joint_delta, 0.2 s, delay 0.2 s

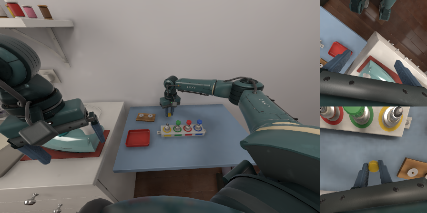R joints 83 52 -92 82 -93 82 -144, 519 -330 52, -1 0 -100, 11 99 0, 25. L joints 104 30 -80 117 -71 100 -91, 343 75 247, 0 0 -100, 0 100 0, 110. Torso joints 352. Base. Camera 106 -41 494, 70 -38 -61, -48 -88 0

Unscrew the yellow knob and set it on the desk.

R463490490482478454496490 B500500500
